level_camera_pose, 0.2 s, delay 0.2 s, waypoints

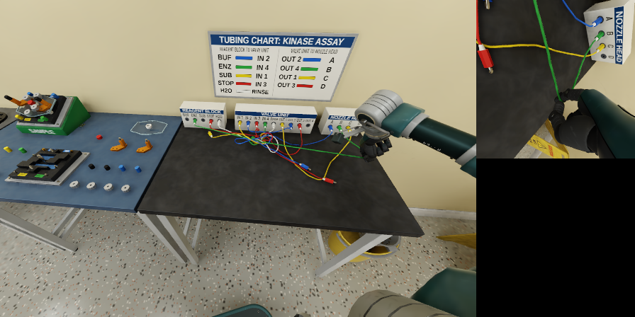R 451 416 372, 54 69 -49, 21 46 86, 0, tips 33 78 94, 28 110 121, 5 40 64, -10 37 59, -22 37 54. Base. Head -14 46. Camera 537, 0 72 69, 100 0 0
R613604343554569451521546586000t500500500i500500500m500500500r500500500l500500500 B500500500 E500500

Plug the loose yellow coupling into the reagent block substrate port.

R614604342553568449523546586000t500500501i497496502r500500501l501500501 E499500
